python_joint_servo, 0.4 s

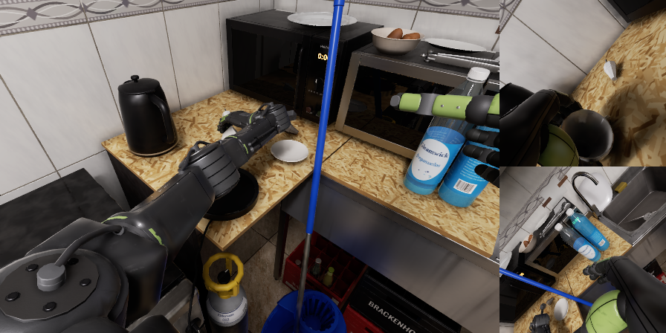R joints 118 20 -72 128 -117 91 2, 386 76 403, 44 85 -30, 78 -53 -33, 96, tips 15 -12 123, 21 106 124, 4 106 125, -13 107 122, -28 104 102. L joints 68 30 -45 26 -9 -78 76, 603 608 42, -12 42 -90, -18 -90 -39, 67, tips 15 -5 124, 21 -88 125, 4 -86 125, -13 -82 121, -28 -84 109. Torso joints 415. Camera 87 60 527, 57 53 -63, 68 -73 0
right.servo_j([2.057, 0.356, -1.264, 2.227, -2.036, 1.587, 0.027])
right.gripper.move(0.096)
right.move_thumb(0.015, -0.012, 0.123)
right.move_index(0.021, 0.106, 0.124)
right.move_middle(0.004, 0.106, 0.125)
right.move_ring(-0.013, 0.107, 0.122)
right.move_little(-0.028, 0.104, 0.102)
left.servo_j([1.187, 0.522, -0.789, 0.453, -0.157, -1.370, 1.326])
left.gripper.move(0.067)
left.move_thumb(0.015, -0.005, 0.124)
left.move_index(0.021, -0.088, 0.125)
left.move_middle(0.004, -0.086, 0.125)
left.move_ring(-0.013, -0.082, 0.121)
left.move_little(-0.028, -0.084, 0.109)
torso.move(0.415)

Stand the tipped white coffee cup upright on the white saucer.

right.servo_j([2.057, 0.356, -1.264, 2.228, -2.035, 1.587, 0.028])
left.servo_j([1.186, 0.533, -0.783, 0.482, -0.152, -1.385, 1.313])
left.gripper.move(0.049)
left.move_thumb(0.017, -0.041, 0.119)
left.move_index(0.021, -0.068, 0.124)
left.move_middle(0.004, -0.080, 0.124)
left.move_ring(-0.013, -0.083, 0.121)
left.move_little(-0.028, -0.085, 0.109)
